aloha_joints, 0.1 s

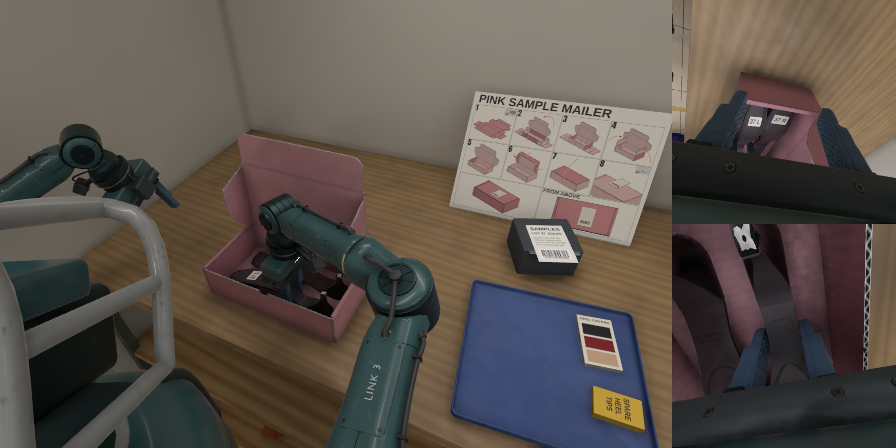R joints 100 -3 -101 70 106 -84 -19, 462 79 35, -5 0 -100, -100 1 5, 30. L joints 121 78 -95 110 104 -90 -45, 425 349 185, 31 -18 -93, 94 20 27, 70. Torso joints 300. Base. Camera 22 -297 695, 66 38 -64, 45 -89 -6
[2.104, 1.366, -1.653, 1.927, 1.809, -1.579, -0.788, 0.64, 1.742, -0.045, -1.758, 1.215, 1.851, -1.472, -0.336, 0.28, 0.300, 0.000, 0.000, 0.000]

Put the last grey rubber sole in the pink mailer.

[2.104, 1.366, -1.653, 1.927, 1.809, -1.579, -0.788, 0.64, 1.720, -0.043, -1.767, 1.222, 1.833, -1.455, -0.333, 0.19, 0.300, 0.000, 0.000, 0.000]
